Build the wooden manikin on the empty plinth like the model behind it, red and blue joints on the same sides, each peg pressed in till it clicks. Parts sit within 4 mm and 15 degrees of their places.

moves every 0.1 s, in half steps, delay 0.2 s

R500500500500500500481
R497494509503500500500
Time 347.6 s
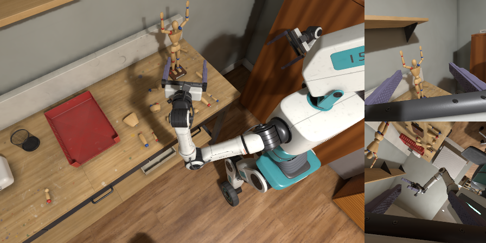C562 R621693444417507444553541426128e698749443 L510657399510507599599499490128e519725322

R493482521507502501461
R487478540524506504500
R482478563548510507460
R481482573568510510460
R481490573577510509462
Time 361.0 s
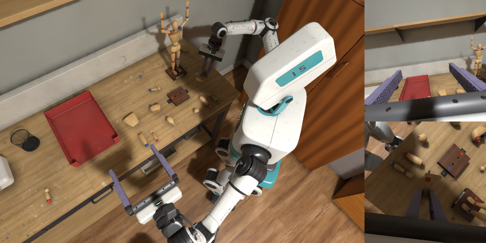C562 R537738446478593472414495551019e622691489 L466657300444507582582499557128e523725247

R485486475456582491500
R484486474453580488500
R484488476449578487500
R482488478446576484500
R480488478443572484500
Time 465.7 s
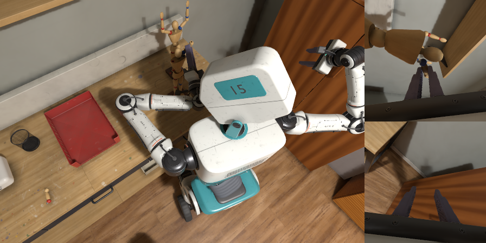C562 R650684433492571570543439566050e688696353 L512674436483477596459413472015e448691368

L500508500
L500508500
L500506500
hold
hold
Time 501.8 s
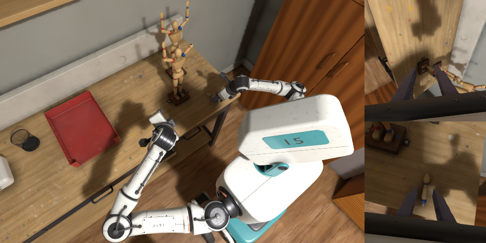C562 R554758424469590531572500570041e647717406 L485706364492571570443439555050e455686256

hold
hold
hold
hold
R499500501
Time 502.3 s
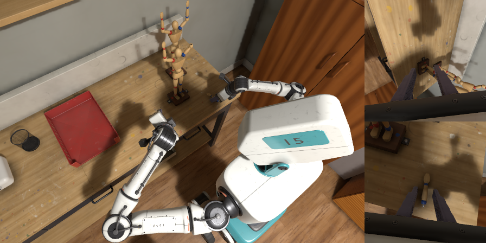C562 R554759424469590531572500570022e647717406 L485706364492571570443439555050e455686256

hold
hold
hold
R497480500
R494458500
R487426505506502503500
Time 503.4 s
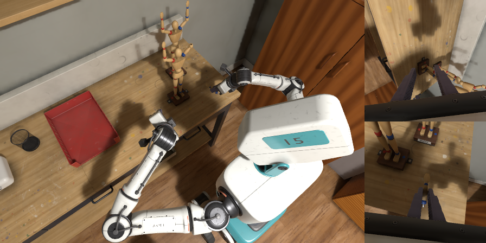C562 R548734427462582542573498569014e641708409 L485707364492571570443439555050e455686256

R462400514540504533500
R462402514541504536500
R464404515542504537500
R464406515543502536500e492504500
R464408512543502536500e484506499
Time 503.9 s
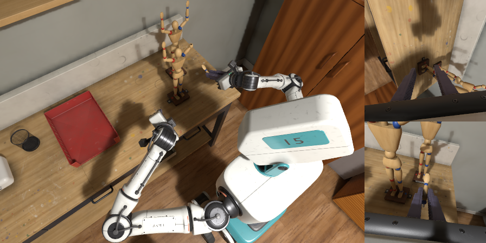C562 R538706431444547568576497564014e638706410 L485706364492571570443439555050e455686256

R464406512542504537500e483514500
R464408515543504538500e477518498
R464410515545504537500e474522498
R462410514545502537500e466524495
R462412514543502536500e459522494
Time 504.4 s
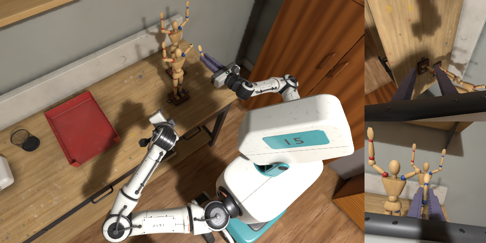C562 R527680434439496579579498561014e632710410 L485706364492571570443439555050e455686256

R462418514540502533500e456516494
R464432512532502527500e457510495
R472464509520500516500
R482492505
R492504503501500501500
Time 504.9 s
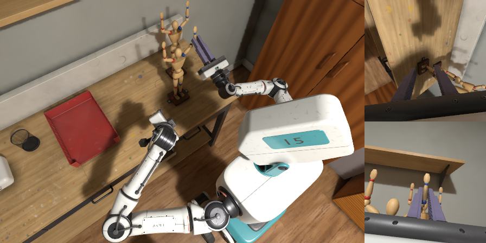C562 R517659438448452571581501559014e621714409 L485707364492571570443439555050e455686256

hold
hold
hold
hold
R500506500
R500512500
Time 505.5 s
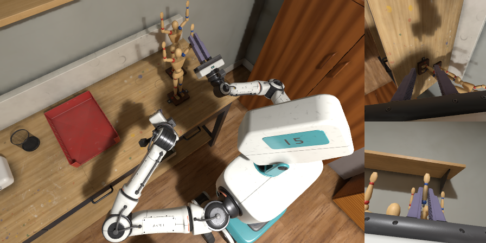C562 R515659438449450570581501559014e620714408 L485706364492571570443439555050e455686256

R500512500
R501508501
R500508500
R500508500
R500506500
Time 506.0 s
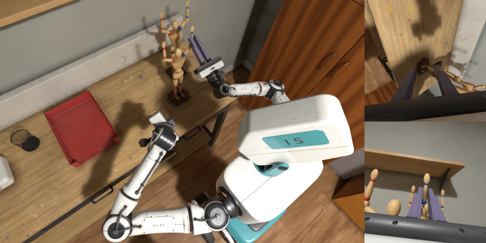C562 R515662438449450570581501559014e620716408 L485706364492571570443439555050e455686256

hold
hold
hold
R500512500
R499522499
R496526499
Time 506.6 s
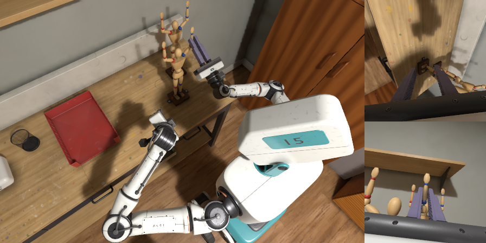C562 R515663438449450570581501559014e620717408 L485706364492571570443439555050e455686256

R493532499
R490532499
R489530500
R490518502e507492504
R493506502
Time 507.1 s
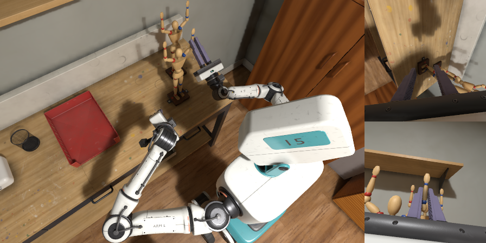C562 R516664438451447569581501558014e620719407 L485706363492571570443439555050e455686256

R496500502
R499494501
hold
R500494500
hold
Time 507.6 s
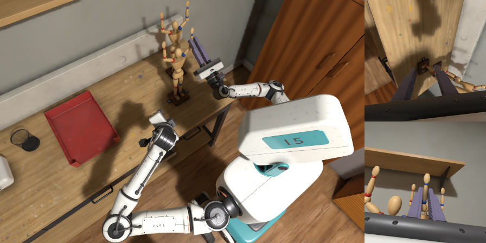C562 R515664438449451570581500559014e621716408 L485707364492571570443439555050e455686256

hold
R503498500501500501515
R503500500
hold
hold
hold
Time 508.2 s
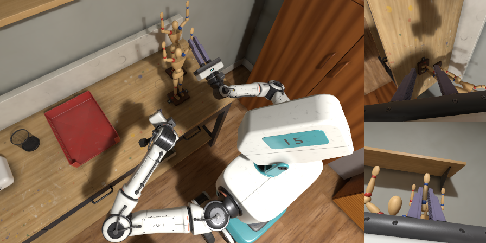C562 R515664438449450570581500559016e621716408 L485706364492571570443439555050e455686256

hold
hold
hold
R510506487
R522512474498500496500
R540520458495502479500e537490505
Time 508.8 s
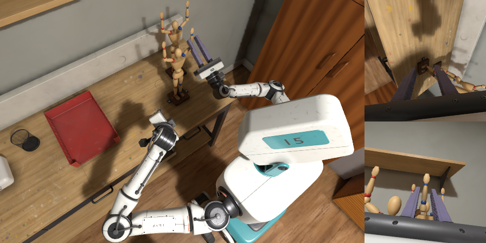C562 R516664437449450570581500559029e621717408 L485707364492571570443439555050e455686256

R552526448493504463500e554474510
R554528449490504449500e553454511
R544526456489504439505e544436514
R534516464491500434500
R532508469491496431510
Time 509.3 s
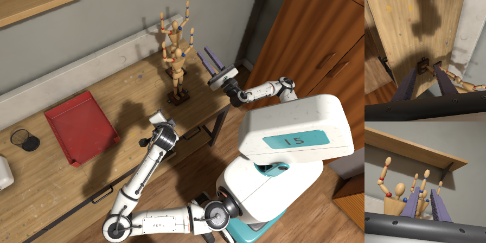C562 R529671425437477574578475558029e634708410 L485706364492571570443439555050e455686256

R539504468491490431500
R547506462491486434506
R555512456493484438500
R561522450493480441505
R565532446492478445500
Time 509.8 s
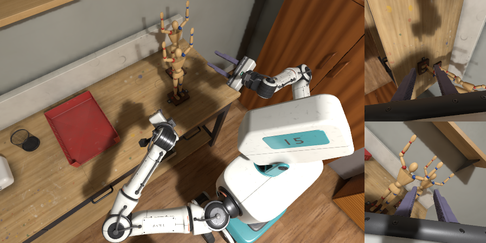C562 R541672415431524568544439566045e643687410 L485706364492571570443439555050e455686256

R565536446490476446500
R560536452490474449500
R551532458490474455500e518478490
R542524465491478463500
R533518474494482472500
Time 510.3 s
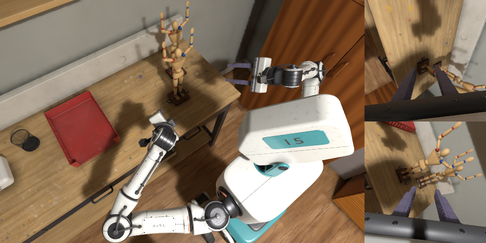C562 R558681401437560549496434575050e651679407 L485707364492571570443439555050e455686256

R522514482497488483500
R514512488497494492500
hold
R501502499
hold
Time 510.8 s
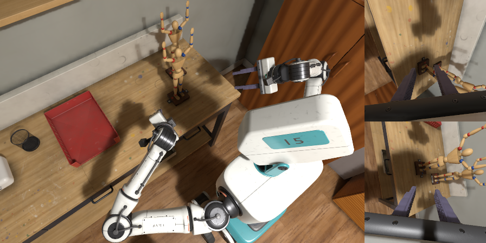C562 R563684396442571541479439576050e652678406 L485706364492571570443439555050e455686256

hold
hold
hold
hold
hold
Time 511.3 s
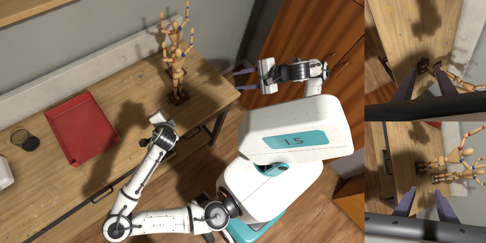C562 R563684396443571541479439576050e652678406 L485706364492571570443439555050e455686256

hold
hold
hold
hold
hold
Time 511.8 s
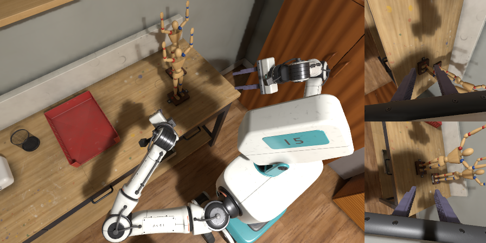C562 R563684397443571541479439576050e652678406 L485706364492571570443439555050e455686256

done
